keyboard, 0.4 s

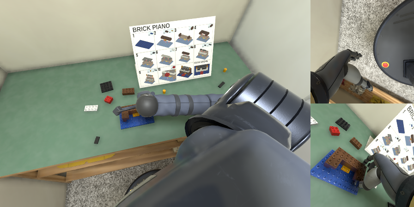R -50 590 343, 6 100 2, -20 -1 98, 39, tips 15 11 124, 15 84 125, 6 45 63, -10 43 56, -22 42 51. L -185 976 -269, 65 66 -38, 69 -72 -8, 96, tips 15 12 123, 21 -106 124, 4 -106 125, -13 -107 122, -28 -104 102. Base. Head -43 58. Camera 1436, 0 85 53, 100 0 0

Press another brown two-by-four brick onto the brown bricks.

R> z9 thumb -1 -14 1 index 0 14 0 middle 0 0 2 ring 0 0 2
